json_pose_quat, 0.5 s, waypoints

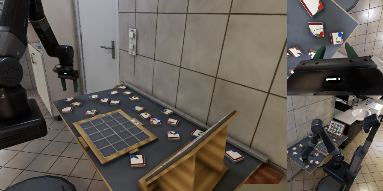R 363 200 83, 0 0 -100, -63 78 0, 66. Base. Camera 98 -869 500, 56 72 -40, 80 -60 4
{"arm": {"position": [0.363, 0.200, 0.083], "rotation": [0.001, 0.333, -0.943, 0.001], "gripper": 0.066}, "base": [0.000, 0.000, 0.000]}

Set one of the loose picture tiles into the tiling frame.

{"arm": {"position": [0.353, 0.200, 0.059], "rotation": [0.000, 0.355, -0.935, 0.000]}}
